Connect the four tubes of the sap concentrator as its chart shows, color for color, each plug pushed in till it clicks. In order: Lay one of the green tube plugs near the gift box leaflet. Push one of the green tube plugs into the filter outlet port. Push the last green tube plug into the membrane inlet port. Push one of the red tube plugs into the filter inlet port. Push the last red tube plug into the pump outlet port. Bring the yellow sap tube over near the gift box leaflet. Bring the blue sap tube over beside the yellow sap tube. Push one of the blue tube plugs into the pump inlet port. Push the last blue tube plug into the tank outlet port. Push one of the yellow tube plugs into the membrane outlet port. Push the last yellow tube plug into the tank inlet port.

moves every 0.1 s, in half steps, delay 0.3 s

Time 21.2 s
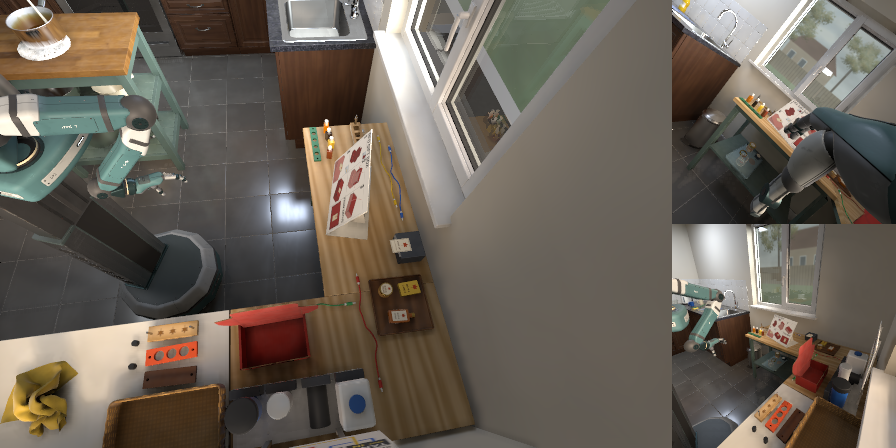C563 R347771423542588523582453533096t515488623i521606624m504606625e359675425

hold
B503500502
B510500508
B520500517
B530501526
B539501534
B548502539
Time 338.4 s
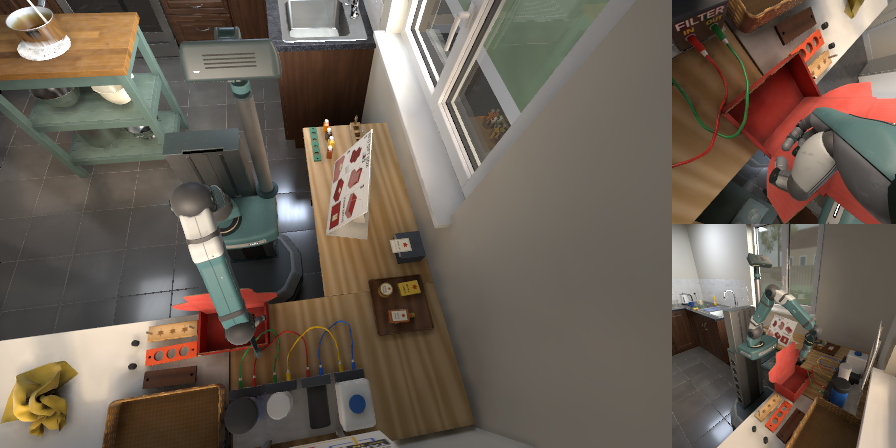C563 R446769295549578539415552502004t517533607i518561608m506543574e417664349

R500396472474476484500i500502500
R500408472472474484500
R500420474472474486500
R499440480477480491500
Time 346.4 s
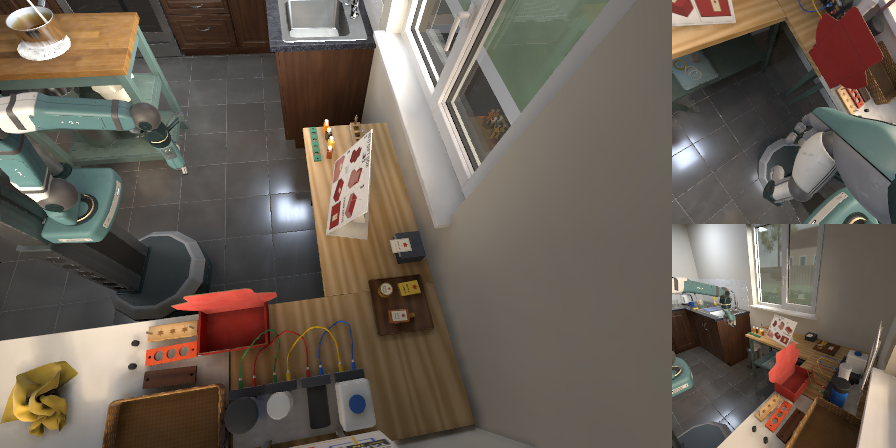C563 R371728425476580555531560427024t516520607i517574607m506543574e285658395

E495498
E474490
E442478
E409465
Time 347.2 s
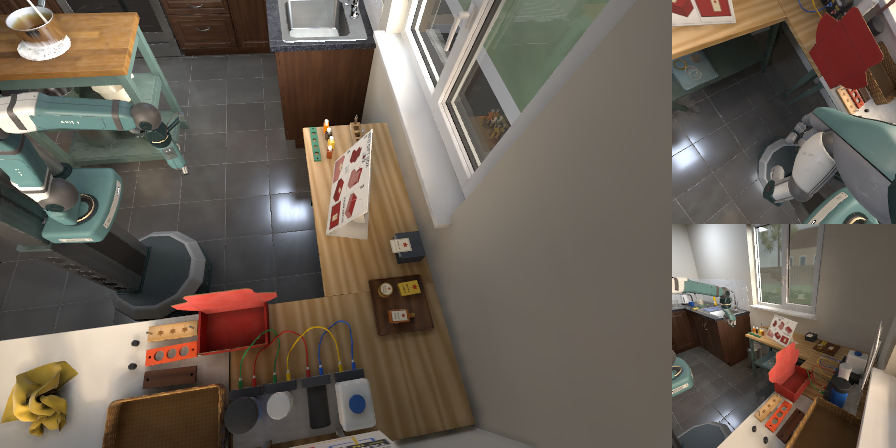C563 R371728425476580555531560427024t516520607i517574607m506543574e285658395

hold
hold
hold
hold
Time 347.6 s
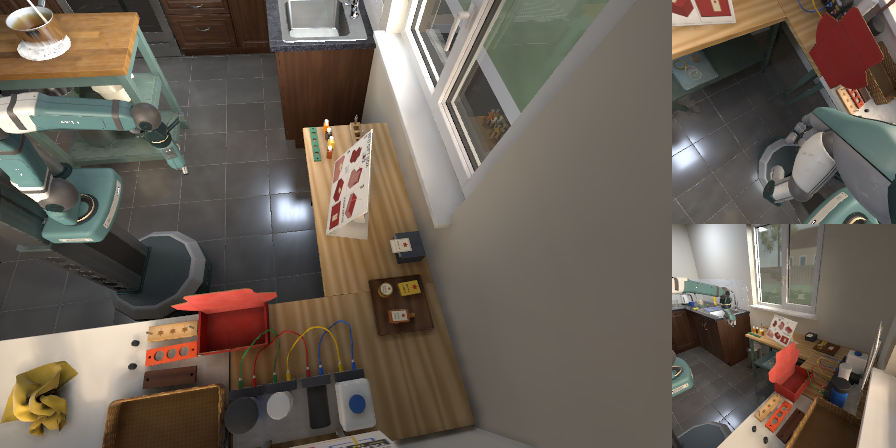C563 R371728425476580555531560427024t516520607i517574607m506543574e285658395

hold
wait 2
R497500477500504500500
R492500451500508497500
R486500424501512494500
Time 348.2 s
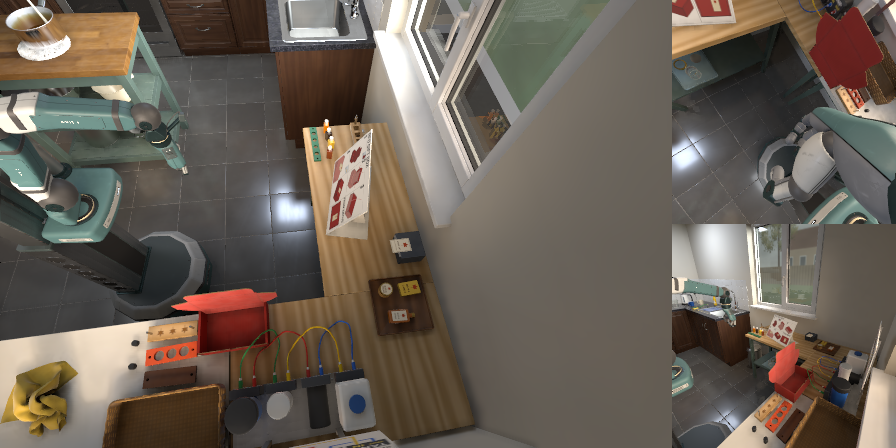C563 R371728425476580555531560427024t516520607i517574607m506543574e285658395

R483498411501514494500
R483500401499516496500
R483500394499518496500
R482500390499520496500
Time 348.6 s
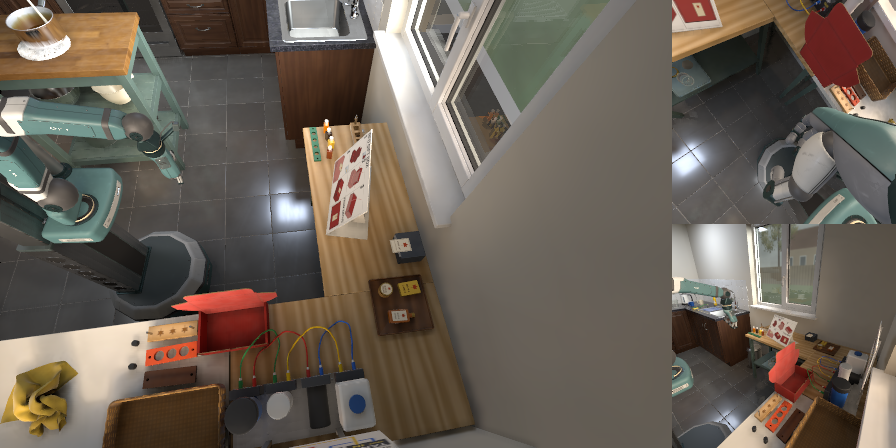C563 R369728411484580557527560424024t516520607i517574607m506543574e278657392

R480500388499522496500
R482500390498522494500
R480500391498520494500
R480500388498520494500
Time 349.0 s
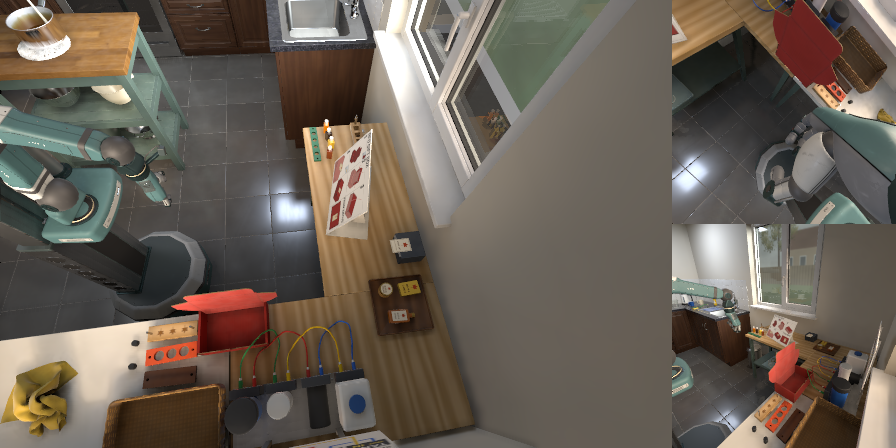C563 R365728387495581559517559421024t516520607i517574607m506543574e272656391

R480500388496520495500
R480502388496520495500
R482502387496518495500
R485506387496516495500
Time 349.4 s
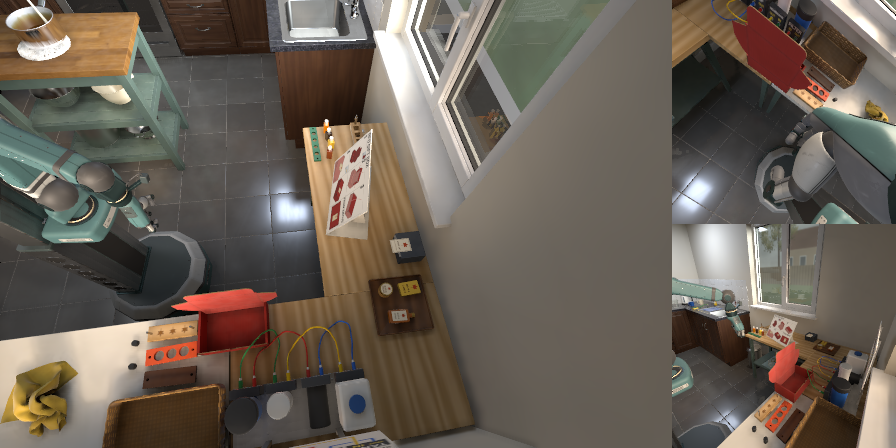C563 R362728364507582557507556418024t516520607i517574607m506543574e271656391

R490512388493516495500
R495520390493514495500
R499524389493510495500
R504532392493508495500
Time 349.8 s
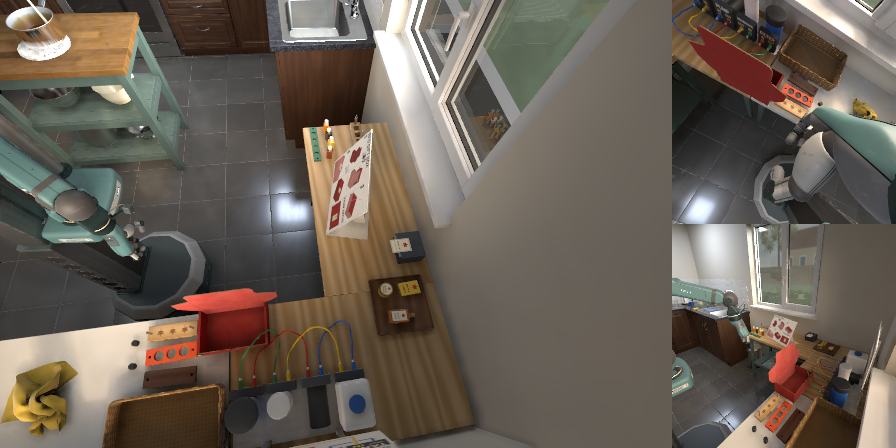C563 R360729341517583553498554416024t516520607i517574607m506543574e275656387

R509540396493506495500
R515546399492504496500
R520550400492500496500
R523554403492500496500
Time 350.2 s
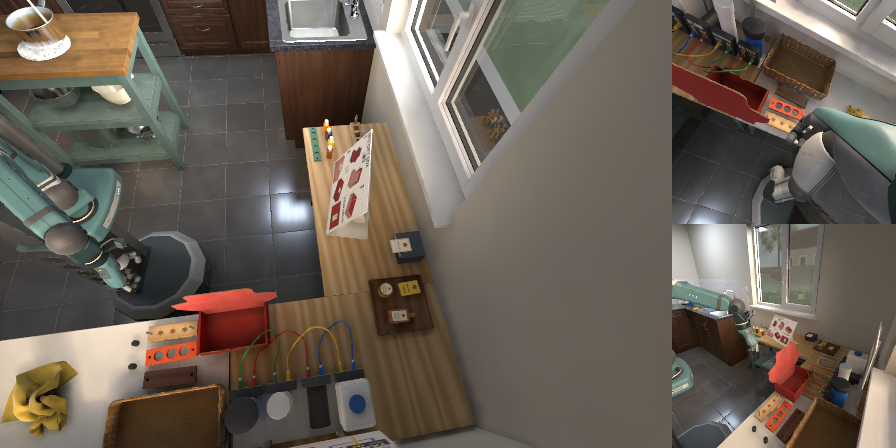C563 R361736318523585548494550414024t516520607i517574607m506543574e283658378

R524556405492500496500
R524556407491498495500
R525558409491498495500
R527566418492496496500
